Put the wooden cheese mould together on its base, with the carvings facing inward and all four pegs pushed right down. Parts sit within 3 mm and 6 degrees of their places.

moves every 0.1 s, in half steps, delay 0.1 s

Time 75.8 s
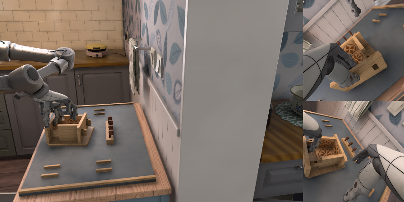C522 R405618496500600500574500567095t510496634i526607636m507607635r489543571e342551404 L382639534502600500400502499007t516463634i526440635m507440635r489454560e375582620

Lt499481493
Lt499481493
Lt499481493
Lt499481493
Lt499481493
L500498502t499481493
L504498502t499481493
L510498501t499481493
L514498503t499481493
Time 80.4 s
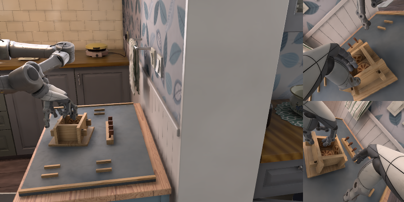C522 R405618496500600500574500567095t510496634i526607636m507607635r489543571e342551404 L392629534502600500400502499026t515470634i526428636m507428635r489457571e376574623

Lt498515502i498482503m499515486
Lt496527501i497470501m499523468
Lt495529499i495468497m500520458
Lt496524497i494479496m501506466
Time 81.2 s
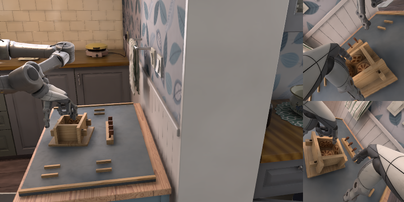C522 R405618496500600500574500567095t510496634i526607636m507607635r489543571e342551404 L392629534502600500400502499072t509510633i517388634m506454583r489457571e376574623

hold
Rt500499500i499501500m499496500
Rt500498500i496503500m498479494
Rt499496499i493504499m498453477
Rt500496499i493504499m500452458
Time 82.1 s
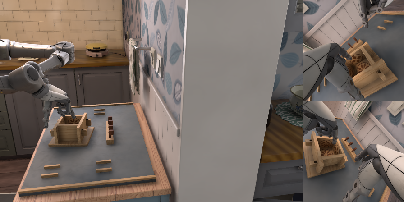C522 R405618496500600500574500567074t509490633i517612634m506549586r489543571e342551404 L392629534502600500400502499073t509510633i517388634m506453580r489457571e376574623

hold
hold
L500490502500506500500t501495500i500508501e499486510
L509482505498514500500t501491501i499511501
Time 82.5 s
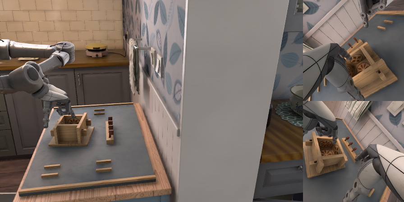C522 R405618496500600500574500567074t509490633i517612634m506547580r489543571e342551404 L392629534502600500400502499073t509510633i517388634m506453580r489457571e376574623

L527476510498528500500t502490500i500512500
R498498504t501505501i500498501 L547476514498540502500t502490500i500510500
R495502514500504500500t501508501i499495501 L574480519496554502500t502490500i500510500
R492506527502510498500t502510501i500492501 L593488525494562503500t502490500i500510500e473478575
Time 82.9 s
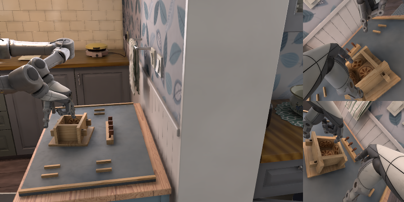C522 R405618496500600500574500567072t509491633i517612635m506547580r489543571e342551404 L397625536501600500401502517053t511498634i516403635m506453580r489457571e374569630

R489514551504518496500t502510500i500491500 L605494530494568503500t502490500i500510500
R485518572503526494500t502510500i500491500 L609496528494568503500t502490500i500510500
R482522584505530491500t502510500i500491500 L609496526494566503500t502489500i500511500
R480522584505532489500t502510500i500490500 L605496526494562503500t501491500i500511500
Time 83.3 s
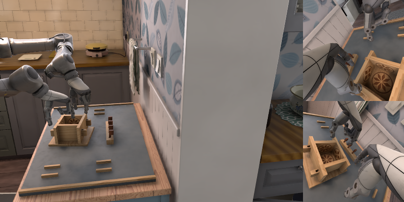C522 R404620506502600502581497558052t511505634i516600635m506547580r489543571e349558408 L418624540497600498419499559034t513485634i516416635m506453580r489457571e369563641

R482518570505526491500t502511500i500490500 L601496525496560502500t501493500i500505500
R485512554503520494500t502510500i500490500 L596500521496558502500t501493500i500504500e528536437
R491508533502512496500t502509500i500490500 L580514517496556502500t499501500i500503500e529570425
R494506519502506498500t501508500i500489500 L558536515498552502500t500495499i501511498m500499498r500500498
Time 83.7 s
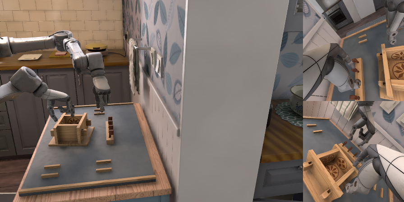C522 R401624520509600504591490541033t513518634i516587636m506547580r489543571e361570419 L439624545493600497452499588019t514475634i517425635m507454580r489457571e372561634

R497502506500502500500t501507500i500489500 L535546509498540500500t500499500i499502500m500499500r500500501
Rt501506500i500495500 L514548503500528500500t500497500r500500501
Rt500502500i500495500 L502536502502516500500t500498500i500501500m500500501r500500501
Rt501502500 L498520502502508498500t501490498i502510497m500500498r500500497
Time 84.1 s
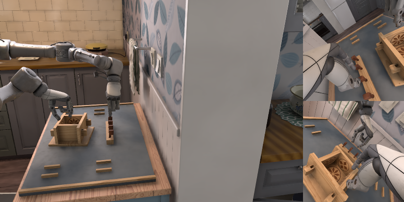C522 R401625522510599504592490538018t515527634i517575636m506547580r489543571e363572422 L448633547490599498480500598015t515472634i516429635m507453579r489457571e376573620

Rt500505499i500492498m500500499r500500499 Lt500499500i500499500m500500501r500500499
Rt500501500i499499500m500501500r500501500 Lr500500501
Rt500501500i500497500r500500501 L498498502
Rt500507498i501493498m500500498r500500498
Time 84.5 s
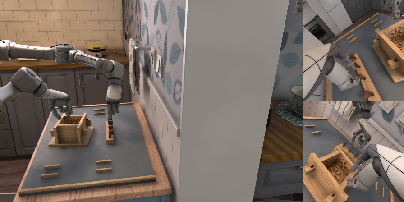C522 R400625522510599504592490539011t515531634i517570635m506547579r489544571e363572422 L448636547491600499484500599011t515469633i517431635m507453580r489457570e377575618

Rt500499500i500501500m500500501r500499500
Rr500500501 L496498502
Rr500500501 L496500502
L496506500
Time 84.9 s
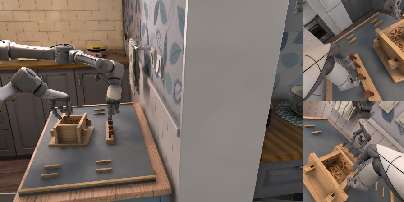C522 R401625522509599504592490539011t515531634i517570635m507547580r489543571e363572422 L448636547491600499483500599013t515470634i517429635m507453581r489457571e377575618

L496514500t500499500i500501500
L496524500502502498500t501496500i500504500
L496528500504502498500
L496526500i500504500
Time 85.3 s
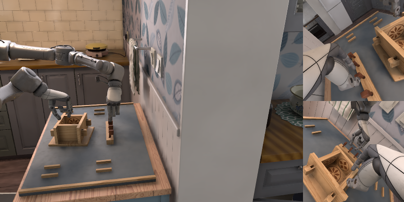C522 R400625522509599504592490539014t515529634i517571635m507547581r489543571e363572421 L448639547491600499484499599011t515469634i517431635m507453581r489457571e377577617

L496520500t500498500i500504500
L496510500t500498500i500504500
L496502500t500497500i500504500
Li500505500
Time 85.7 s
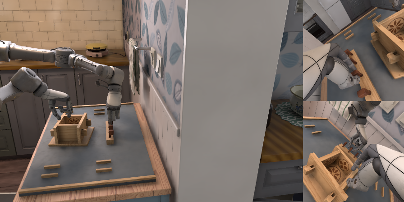C522 R401625522509599504592490539014t515529634i517571635m507547581r489543571e363572422 L448644547492600501484498599005t516466634i517436635m507453581r489457571e377580616

Lt500497500i500505500
Lt499500500i500501499
L496496502t501487496i502512495m500500498r500500498
L496488502t503475491i505523489m500500496r500500497
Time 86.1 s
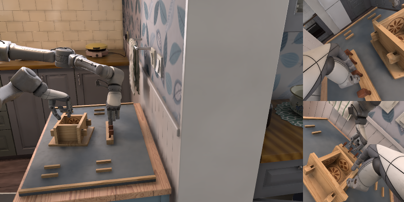C522 R400625522510599504592490539014t515529634i517571635m507547581r489543571e363572422 L448644547492600501484498599003t516465634i517439636m507453581r489457571e377580616

L498476500t504469486i506528485r500500497
L496456498500500498500t503471487m500500497r500500497e504476500
L491442493500502498500t503471487i506529485m500500497r500500497e506466499
L476434480500504496500t503471487m500500497r500500497
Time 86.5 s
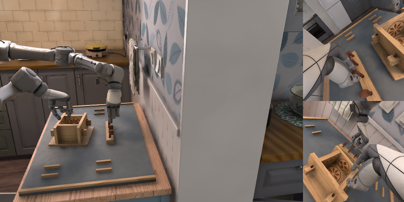C522 R401625522509599504592490539014t515529634i517571635m507547581r489543571e363572422 L448640547492600500484498599000t517462633i518440635m507452577r489457568e377577617

L458436464500506496500t503471487m500500497r500500497
L441446445500508496500t503471487m500500497r500499497
L427456432500510496500t503471487m500500497r500499497
L421464425497510494500t503471487m500500497e502474498
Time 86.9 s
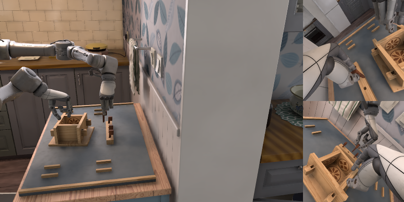C522 R400625522510599504592490539014t515529634i517571635m507547581r489543571e363572421 L441627540495600501488499599000t517462633i518440635m507452573r489456564e377569621

Re502496504 L425468429497510494500t503471487m500500497r500499498
L434474440498508496500t503471487m500500497
L450478455498506498500t503471487m500499498r500499499
L465488471t503471487r500499499
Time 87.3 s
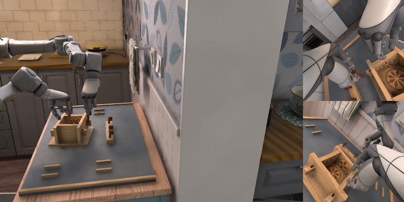C522 R400625522510599504592490539014t515529634i517571635m507547581r489543571e363572422 L426621525499600500495499600000t517462633i518440635m507452569r489455561e377563621

L481492486500502500500t503471487
Lt503471487
Lt503471487
Lt503471487
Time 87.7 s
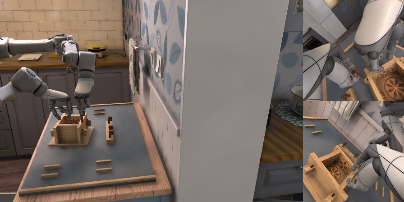C522 R401625522509599504592490539014t515529634i517571635m507547581r489543571e363572422 L422619521500600500497500600000t517462633i518440635m507451568r489454560e377562620

Lt503471487
Lt503471487
L498502502498500502500t503471487
L500506502498498504500t503471487
L500512502499498506500t503471487
R498500502 L500518502499498508500t503471487
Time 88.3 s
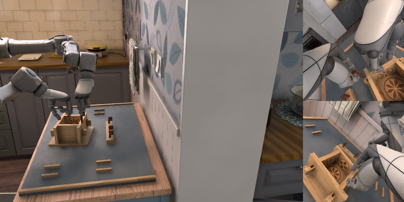C522 R400625522510599504592490539014t515529634i517571635m507547581r489543571e363572422 L422620521498600500496500600000t517462633i518440635m507451568r489454560e377563619

R498504502 L500524500499498506500t503471487
R498510502 L498524500t503471487
R498516500 L496522500t503471487
R496520500 L494520503t503471487
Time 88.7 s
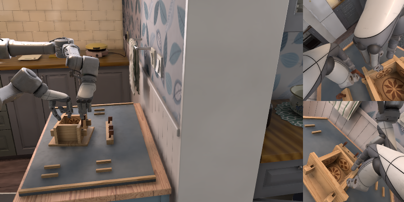C522 R401626522510599504592490539014t515529634i517571635m507547581r489543571e363573422 L422625520494600499495501600000t517462633i518440635m507451568r489454560e377567618

R496522502 L496518502500500498500t503471487
R498520502 L496514502500500496500t503471487
R498514502 L494512503499500494500t503471487
R498508500 L494514503t503471487
